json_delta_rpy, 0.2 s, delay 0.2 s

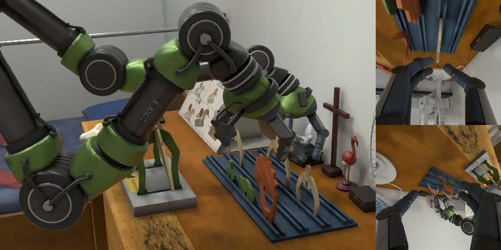R 537 -296 266, 23 46 -86, -68 70 20, 79, tips 0 -49 146, 12 47 146, -12 47 146. L 746 -96 141, 0 -50 -87, 100 1 0, 19, tips 0 19 146, 12 -18 146, -12 -18 147. Base. Camera 206 -1092 593, 25 91 -32, 96 -28 -4

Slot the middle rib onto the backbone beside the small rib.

{"left": {"position": {"x": -0.9, "y": 0.9, "z": -8.1}, "rotation": {"roll": 0.1, "pitch": 0.1, "yaw": -0.5}, "thumb": {"thumb_x": 0.0, "thumb_y": -1.4, "thumb_z": 0.6}, "index": {"index_x": 0.0, "index_y": 1.5, "index_z": 0.0}, "middle": {"middle_x": 0.0, "middle_y": 1.4, "middle_z": 0.0}}}
